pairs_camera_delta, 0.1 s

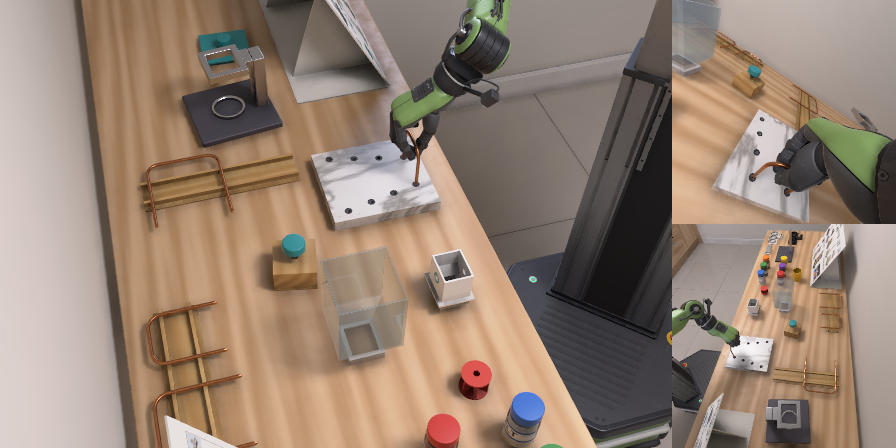R 134 -128 1413, 4 65 76, -99 11 -4, 0, tips 15 42 125, 24 52 125, 6 50 126, -10 41 61. Base. Camera 1067, 0 -66 -76

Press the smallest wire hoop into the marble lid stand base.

position x=+1 y=+11 z=+5 rotation rx=+0.5 ry=+0.8 rz=-0.7 thumb thumb_x=+1 thumb_y=+3 thumb_z=-1 index index_x=-1 index_y=-1 index_z=+0 middle middle_x=+0 middle_y=-2 middle_z=-1 ring ring_x=+0 ring_y=-1 ring_z=+1
